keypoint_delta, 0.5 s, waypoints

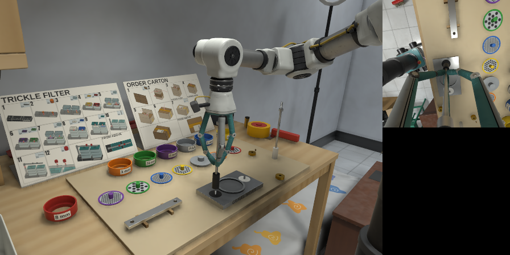R 80 348 702, 0 100 0, -8 0 100, 2, tips 0 -8 199, 6 3 199, -6 4 199. Base. Camera 1301, 1 33 94, 100 -2 0

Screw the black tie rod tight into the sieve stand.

R500513499502500488500500514t500516493i480486489m520488490 B500500500
